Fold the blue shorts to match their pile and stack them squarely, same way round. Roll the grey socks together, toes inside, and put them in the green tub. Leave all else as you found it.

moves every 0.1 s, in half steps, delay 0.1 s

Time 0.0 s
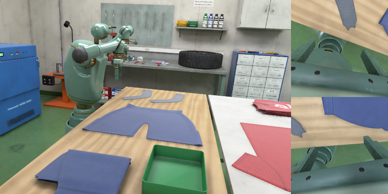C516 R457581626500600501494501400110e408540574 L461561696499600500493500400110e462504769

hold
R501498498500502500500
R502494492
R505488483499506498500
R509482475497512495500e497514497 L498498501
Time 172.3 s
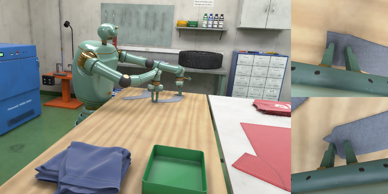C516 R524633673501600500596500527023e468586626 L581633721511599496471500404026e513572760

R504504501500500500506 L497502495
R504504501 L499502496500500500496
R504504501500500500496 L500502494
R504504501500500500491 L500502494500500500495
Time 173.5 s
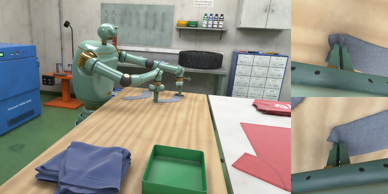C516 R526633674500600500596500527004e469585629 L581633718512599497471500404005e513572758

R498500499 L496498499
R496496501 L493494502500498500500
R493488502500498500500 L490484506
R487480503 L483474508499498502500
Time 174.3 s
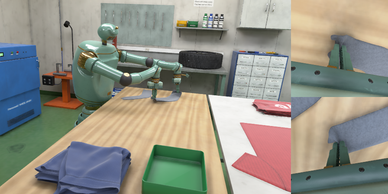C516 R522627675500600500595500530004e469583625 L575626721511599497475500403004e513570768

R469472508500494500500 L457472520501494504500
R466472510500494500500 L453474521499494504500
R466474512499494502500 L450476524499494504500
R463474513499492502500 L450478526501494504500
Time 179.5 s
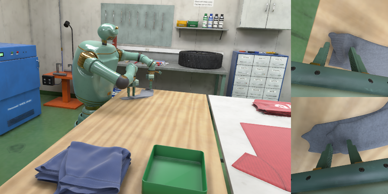C516 R476628687500600500583500555035e465585616 L517626752500600500502500400046e487565819

R500460500e510470501 L498446499502500501504
R500464500 L500450500
R498472499 L500460500
R498482499 L498478499
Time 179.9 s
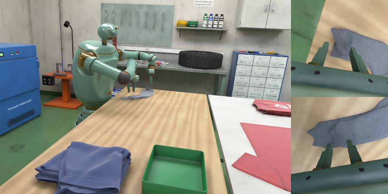C516 R476620687500600500583500555035e468578616 L517614752500600500502500400050e487561819

L498492499
hold
hold
hold
hold
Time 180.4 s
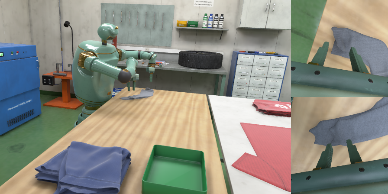C516 R476618687500600500583500555035e468575616 L517611752500600500502500400050e488560819

R500500500
hold
R500500500
R500500500
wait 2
B499499502
B496495508
B491489516
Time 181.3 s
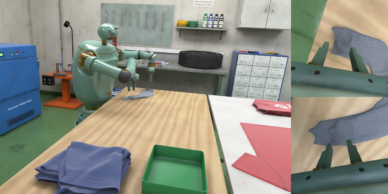C516 R476618687500600500583500556035e468576616 L517611753500600500503500400050e487560819

B486483524
B481477532
B477471540
B474467547
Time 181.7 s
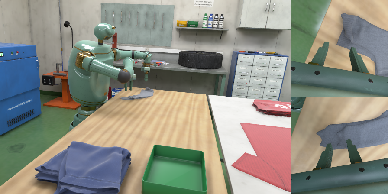C516 R468618688500600500578500563035e467576616 L503611757500600500511500401050e472560820

B472463553
B469459557
B466454562
B465453564
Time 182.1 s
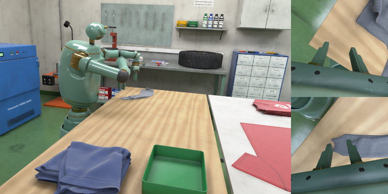C516 R456618688500600500568500573035e465576617 L481611762500600500525500403050e437560819

B464452566
B464452567
B465453566
B465453565
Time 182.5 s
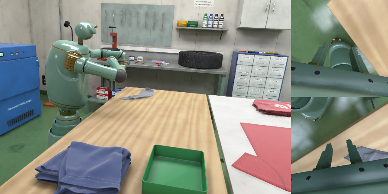C516 R436618684500600500550500587035e461576617 L444611761500600500546500411050e393560810

B466455562
B468458558
B471461553
B474467547
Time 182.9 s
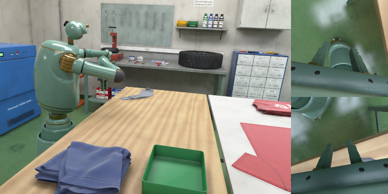C516 R421618678500600500533500594035e458576617 L414611755500600500562500421050e355560793

B477471541
B482476533
B486482525
B490488517
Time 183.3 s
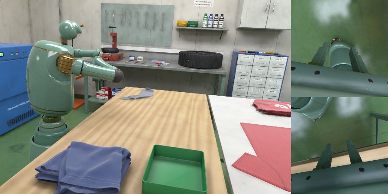C516 R412618673500600500522500598035e456576616 L397611749500600500571500429050e331560778

B495495508
hold
hold
hold
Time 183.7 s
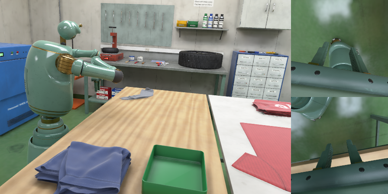C516 R410618672500600500520500598035e455576616 L393611747500600500572500431050e326560774

hold
hold
L500500500
hold
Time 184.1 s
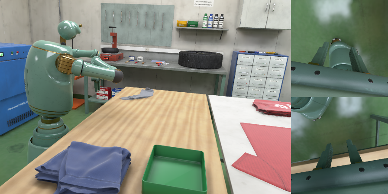C516 R411618672500600500520500598035e455576616 L394611747500600500572500431050e326560774

hold
R504498501500502500500 L505498497498498499500
R510498503500504500500 L512500493494498498500
R518500503500508500500 L522500487488496497500
R524500504500512500500 L529500483483494495500
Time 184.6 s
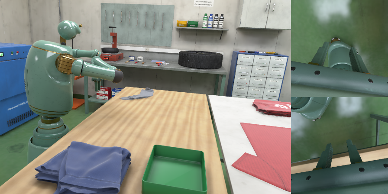C516 R412618672500600500522500598035e455575616 L395611747500600498573499431050e327560774

R531498506500514500500 L539500477479492494500
R535498507500516500500 L547500473475490493500
R539500508500518500500 L553498471473488493500
R541500509501518498500 L555498471471488492500
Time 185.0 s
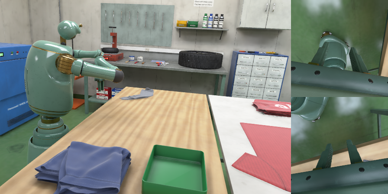C516 R418618674500600499532501595035e457575613 L403611742504598483576486437050e332562774

R542498507501518498500e503504488 L553498471469488492500
R542498507500520500500 L556498469470488490500
R542500507502520501500 L556498469472488490500
R542498507502520499500 L555496471471488492500
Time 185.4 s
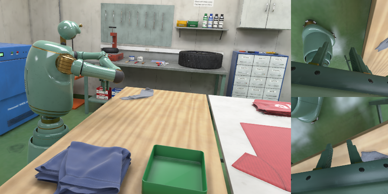C516 R426618676500600499543501590035e457575611 L414611736511593464580470448050e338565773

R542498507501520498500 L557496472469488492500
R541498509500520500500 L555496471469488492500
R542500507500518500500 L555496471472488490500
R542498507500518500500 L555496471472488490500
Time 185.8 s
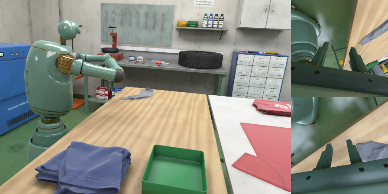C516 R437618678500600500558500581035e458574609 L428610729521580443582454466050e345570772

R540498506500520500500 L557494472471488492500
R540498506501520498500 L557494474469486492500
R542498505501518498500 L557496474469486492500
R542498505501518498500e498504499 L555496473471488492500
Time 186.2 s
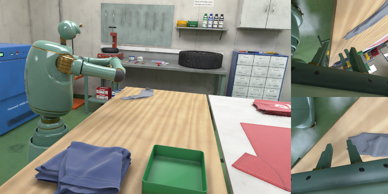C516 R446618680500600499569501572035e458573609 L441610723531564430582444485050e351576769

R540502505502518501500 L557494474472488490500
R538508504500518500500 L557494474472488490500
R538516504501518498500 L554494475471488492500
R536524504501516498500 L549494478473488493500
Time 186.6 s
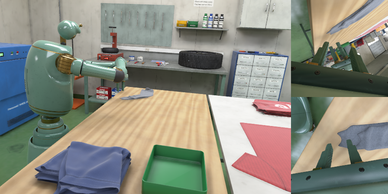C516 R455618681499600500579501562035e458573609 L453609718540545420579438505050e358583764

R531526502500512500500 L543494480477490494500
R524522502500510500500 L536494483481492495500e520538472
R516514502501506498500 L524496488486492496500e513534476
R510510501501504498500 L515498492492494498500e507524483
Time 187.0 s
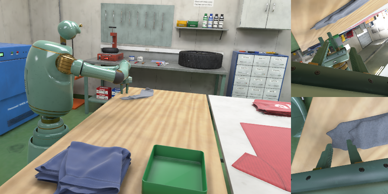C516 R462623682499600499584501554035e457576610 L462608714547530417576438520050e364591758

L507496496497498497500e505510491
R500500500
hold
hold
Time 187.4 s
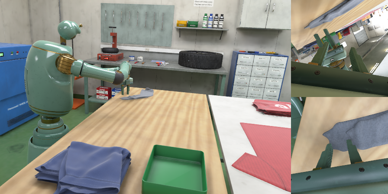C516 R464625682500600500586500552035e457577610 L465607712550525417574438526050e365594756

hold
hold
hold
R499498498
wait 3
R500504500
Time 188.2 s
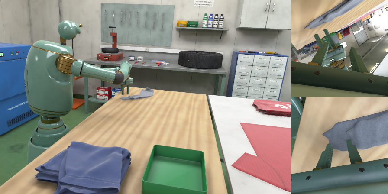C516 R464625682500600500586500552035e457577610 L465607712550525417574438526050e365594756

R498508499
R498512499
R498516499
R498518499
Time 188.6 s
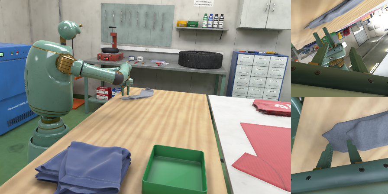C516 R464627682500600500586500552035e457578610 L465607712550525417574438526050e365594756

R498518499
R498518499
R498518499
R498514499
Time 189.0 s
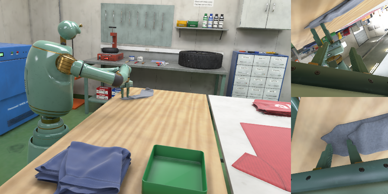C516 R464632682500600500586500552035e456581610 L465607712550525417574438526050e365594756

R498510499
hold
hold
hold
R502502501499500502496
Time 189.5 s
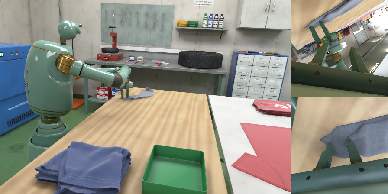C516 R464633682500600500586500552035e455582610 L465607712550525417574437526050e365594756

R504502501499500502492
R504502501
R502502501500500500497
R504502501
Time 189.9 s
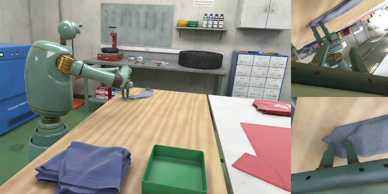C516 R464633683500600500586500552024e455582610 L465607712550525417574437526050e365594756

R504502501500500500497
R504502501
R504502501498500499497
R504502501
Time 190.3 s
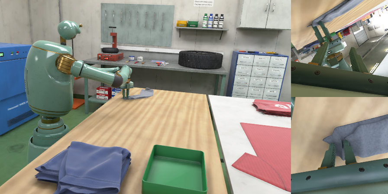C516 R465633683500600500586500552017e455582611 L465607712550525417574437526050e365594756

R504502501500500500496
R504502501
R504502501500500500494
R504502501498500499494
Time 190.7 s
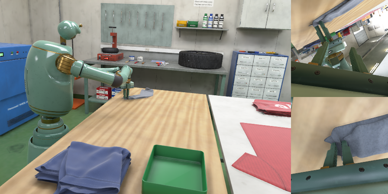C516 R466633684500600500586500552005e455582612 L465607712550525417574437526050e365594756

R502502501498500499495
R502502501
hold
hold
R501498498503500497500
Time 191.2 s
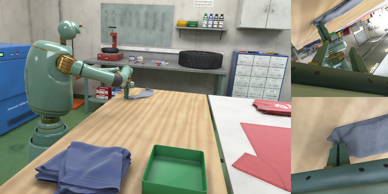C516 R466633684500600500586500552004e455582612 L465607712550525417574437526050e365594756

R501494498503500495500
R500486500505500491500
R499476502508500486500
R502470501511500482500
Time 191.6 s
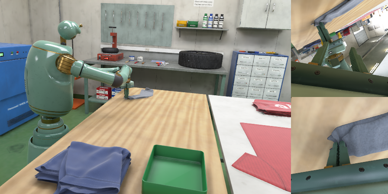C516 R467632684504600502586495552004e455582611 L465607712550525417574438526050e365594756

R504470501511500482500
R504470501511500482500
R503470503511500482500
R503468503511500482500
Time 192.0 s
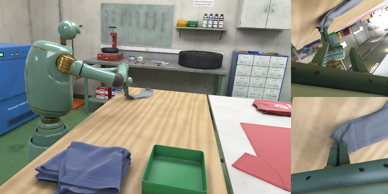C516 R467626684517598511584480550004e457580606 L465607712550525417574438526050e365594756

R504468501511500482500
R503468503511500480500
R505468503510500480500
R505468503509500482500
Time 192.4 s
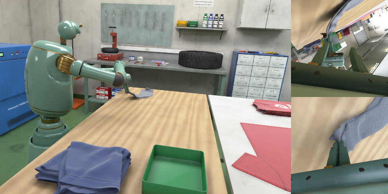C516 R468619685531593519580464548003e458579603 L465607712550525417574438526050e365594756

R505468503511500482500
R507470504511500482500e500504492
R507472504509500484500
R503478503507500489500
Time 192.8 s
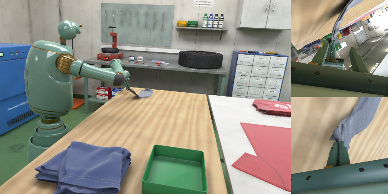C516 R470612686543586526574450544003e459578601 L465607712550525417574437526050e365594756

R502486501504500493500
R500492500
R500498500501500498500
hold
